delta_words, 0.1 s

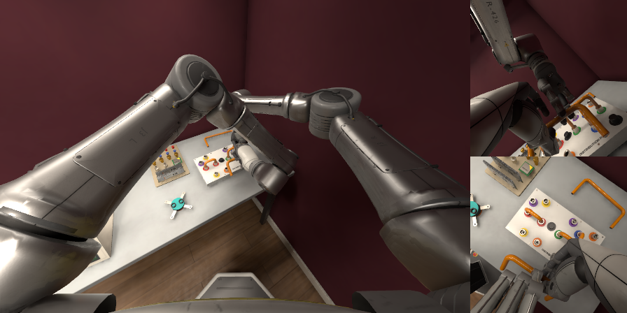R 39 516 488, 35 60 -72, -38 80 48, 7, tips 17 39 134, 26 62 136, 7 62 135, -11 46 60. L 16 510 462, -36 80 48, 35 59 -72, 13, tips 16 -30 122, 18 -71 124, 7 -47 79, -11 -43 70. Base. Camera 1453, 0 74 68, 100 0 0

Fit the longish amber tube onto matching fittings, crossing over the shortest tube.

R right 1 close 7t500518494i498488496m499492496r500500500 L left 5 up 29 near 14 tipnear 2 tipright 2t500501500i500499500m500500501r500500500 B500500500
